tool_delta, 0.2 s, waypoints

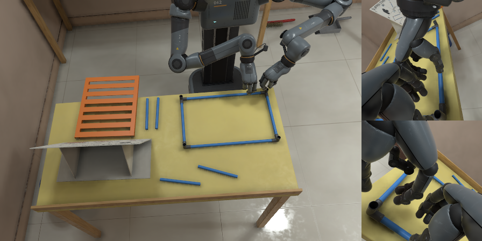R 257 1204 876, 2 100 1, 5 1 -100, 29, tips 17 24 124, 26 69 124, 6 69 125, -13 40 67. L 344 1184 879, 0 100 0, 87 0 49, 35, tips 16 -21 123, 26 -72 125, 6 -72 125, -13 -40 67. Base. Camera 2051, -5 86 50, 100 6 0

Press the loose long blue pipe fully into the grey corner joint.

R500500502500500500501t500500500i500500500m500500500r500500500 L500501502500500500499t500500500i500500500m500500499r500500499 B500500500
